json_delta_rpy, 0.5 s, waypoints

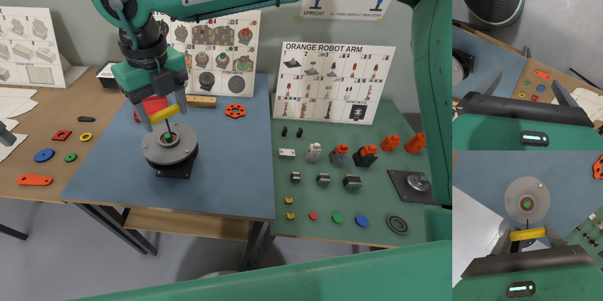R 465 73 217, 1 0 -100, 56 -83 0, 71. L 421 400 235, 0 0 -100, 0 100 0, 110. Base. Camera 130 -8 491, 63 -9 -77, -14 -99 0

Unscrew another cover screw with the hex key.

{"right": {"position": {"x": -5.9, "y": -25.5, "z": -7.9}, "rotation": {"roll": 0.5, "pitch": 0.2, "yaw": -66.3}, "grip": 0.56}, "left": {"position": {"x": 0.1, "y": 0.0, "z": 0.1}}}
